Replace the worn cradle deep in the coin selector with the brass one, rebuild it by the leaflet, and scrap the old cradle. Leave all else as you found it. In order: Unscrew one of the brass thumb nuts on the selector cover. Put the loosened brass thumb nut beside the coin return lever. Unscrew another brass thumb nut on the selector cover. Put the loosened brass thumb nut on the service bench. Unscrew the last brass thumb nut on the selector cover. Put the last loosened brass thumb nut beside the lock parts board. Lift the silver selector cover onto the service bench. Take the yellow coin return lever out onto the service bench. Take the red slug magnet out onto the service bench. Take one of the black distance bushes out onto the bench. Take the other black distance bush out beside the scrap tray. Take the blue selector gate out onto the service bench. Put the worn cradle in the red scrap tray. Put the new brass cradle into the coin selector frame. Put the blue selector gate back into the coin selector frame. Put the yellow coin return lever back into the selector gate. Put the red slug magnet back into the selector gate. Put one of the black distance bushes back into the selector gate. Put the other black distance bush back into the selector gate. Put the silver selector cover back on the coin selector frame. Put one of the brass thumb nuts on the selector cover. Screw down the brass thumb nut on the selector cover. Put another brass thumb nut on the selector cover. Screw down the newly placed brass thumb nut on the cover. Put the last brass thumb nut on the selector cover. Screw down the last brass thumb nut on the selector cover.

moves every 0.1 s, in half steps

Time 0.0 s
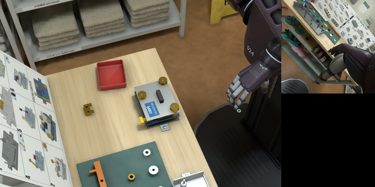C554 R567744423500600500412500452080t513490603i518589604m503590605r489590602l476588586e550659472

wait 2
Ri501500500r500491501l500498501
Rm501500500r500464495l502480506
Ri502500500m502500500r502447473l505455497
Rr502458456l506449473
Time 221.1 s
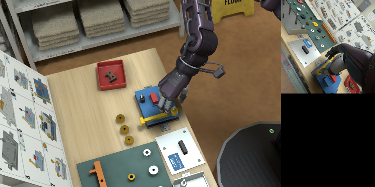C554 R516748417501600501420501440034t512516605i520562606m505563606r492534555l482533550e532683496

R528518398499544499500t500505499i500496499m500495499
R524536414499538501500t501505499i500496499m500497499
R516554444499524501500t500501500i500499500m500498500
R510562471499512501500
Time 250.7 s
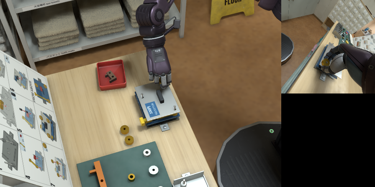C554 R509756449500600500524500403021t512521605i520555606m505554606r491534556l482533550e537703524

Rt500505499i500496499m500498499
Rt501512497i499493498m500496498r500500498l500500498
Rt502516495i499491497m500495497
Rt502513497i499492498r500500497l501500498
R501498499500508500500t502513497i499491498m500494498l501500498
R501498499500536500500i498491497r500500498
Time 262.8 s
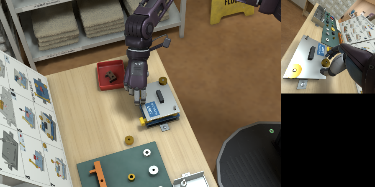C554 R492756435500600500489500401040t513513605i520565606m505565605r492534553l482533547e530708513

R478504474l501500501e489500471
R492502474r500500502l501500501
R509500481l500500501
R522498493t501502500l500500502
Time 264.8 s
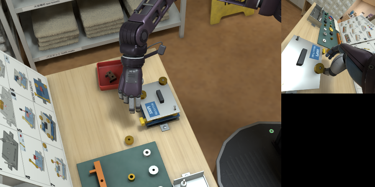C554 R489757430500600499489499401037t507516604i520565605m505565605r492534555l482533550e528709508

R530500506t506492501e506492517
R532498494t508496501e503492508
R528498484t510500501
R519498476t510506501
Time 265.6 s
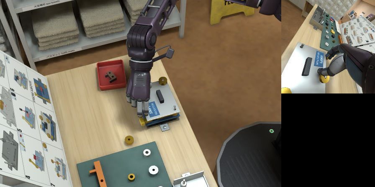C554 R494757426500600499489499401040t519512605i520565605m505565605r492534555l482533550e528707506

R478500494t495507499
R478500504t494503500
R482498511t495499500
R488500519t495495501
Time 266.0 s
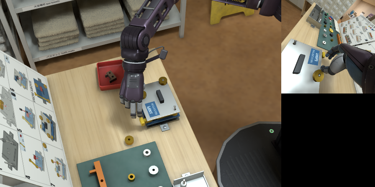C554 R490757426500600499489499401033t514520604i520565605m505565605r492534555l482533550e527708504

R497500521t497494501
R507500522t498493501
R517500520t500491501
R525500514t502490501
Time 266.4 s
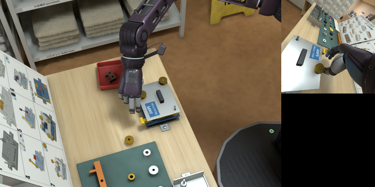C554 R489757430500600499489499401034t507518604i520565605m505565605r492534555l482533550e528709507

R530500506t505491501
R532498497t509493501
R529498486t512499500
R522498476t512504500e497490489
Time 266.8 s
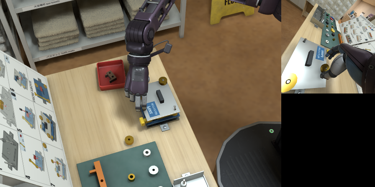C554 R494757431500600499489499401050t509503604i520565605m505565605r492534555l482533550e529708510

R510498471t509509500
R499498472t504512500
R489498476t500511500
R484498485t497508500
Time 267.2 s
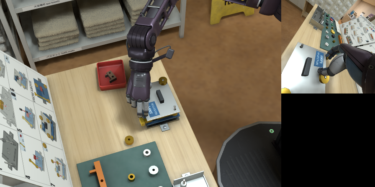C554 R494757426500600499489499401040t519513604i520565605m505565605r492534555l482533550e528707506

R478500494t496505500
R478500504t495502500
R482500514t495500500
R490498518t495497500
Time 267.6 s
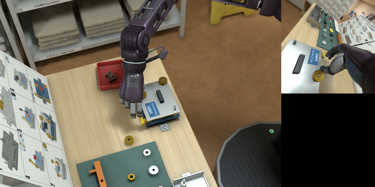C554 R490757426500600499489499401032t516520604i520565605m505565605r492534555l482533550e527708504

R497500521t495495500
R505500524t496492500
R515500522t498491501
R523500516t501489501
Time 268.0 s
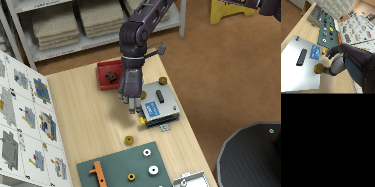C554 R489756429500600499489499401032t509521603i520565605m505565605r492534555l482533550e528709507

R524500509t504489501
R520500502t508491501
Rt511496501
Rt511501501
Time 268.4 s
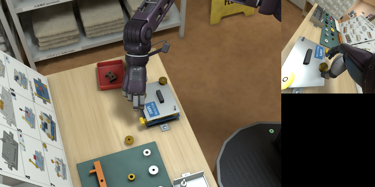C554 R492757431500600499489499401047t508506604i520565605m505565605r492534555l482533550e529709510

R506498497t510504501
Rt508507501
Rt506509500
Rt504511500
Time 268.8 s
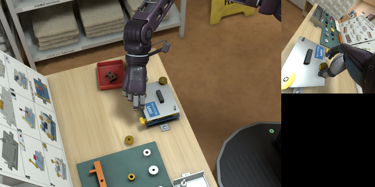C554 R492757432500600499489499401047t515505605i520565605m505565605r492534555l482533550e529709510

Rt503512500
R508498494t502513499
R515498489t502514499
R520498483t501515499
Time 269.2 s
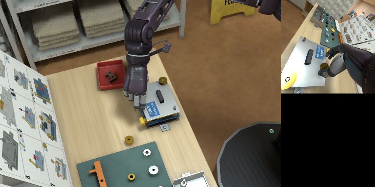C554 R493757432500600499489499401046t515507605i520565605m505565605r492534555l482533550e529708510

R517498475t501516499
R510498471t499516498e496488486
R499498472t497514498e495492482
R492498476t495507499
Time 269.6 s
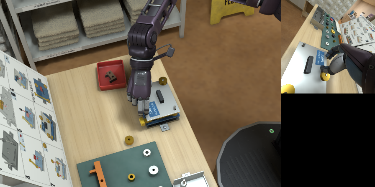C554 R495757427500600499489499401030t516522603i520565605m505565605r492534555l482533550e528707507

R487500485t497495501
R483498492t498491501
R480498501t499491501
R482498508
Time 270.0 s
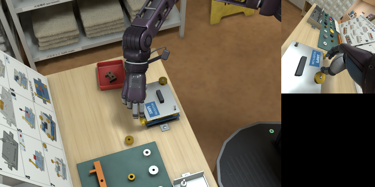C554 R491757425500600499489499401035t514518604i520565605m505565605r492534555l482533550e527708504

R485500516t498495501
R493500523t497494501
R503500527t497492501
R513502525t499490500
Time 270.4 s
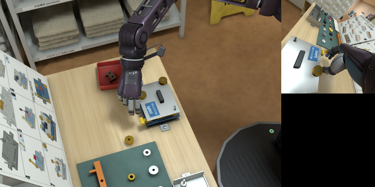C554 R489756428500600499489499401033t510519604i520565605m505565605r492534555l482533550e528709506

R522502517t502490500
R527500509t504491500
R532498497t507494500
R531498487t509498501
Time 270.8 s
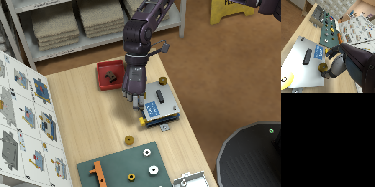C554 R492757431500600499489499401047t506506604i520565605m505565605r492534555l482533550e529708510

R524498479t510504501
R514498472t509508501
R501498472t506512500e495494482
R492498476t502514500e493494478
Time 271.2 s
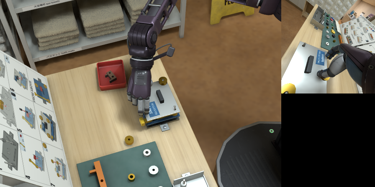C554 R495757427500600499489499401046t519507605i520565605m505565605r492534555l482533550e528708508

R484498482t498511500
R480500492t496507500
R479500502t495501500
R481500509t495497500
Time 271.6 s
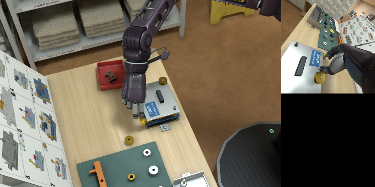C554 R491757425500600499489499401034t516518604i520565605m505565605r492534555l482533550e527708504

R487500515t496495500
R495500520t497494500
R504500525t497492500
R513500525t498490501
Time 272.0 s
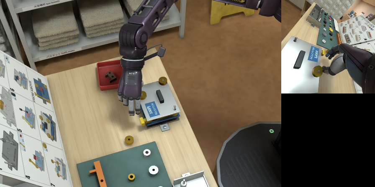C554 R489756428500600499489499401031t511521603i520565605m505565605r492534555l482533550e528709506

R521500519t500487501
R527500511t504485502
R533500503t507485502
R534500501t512483502
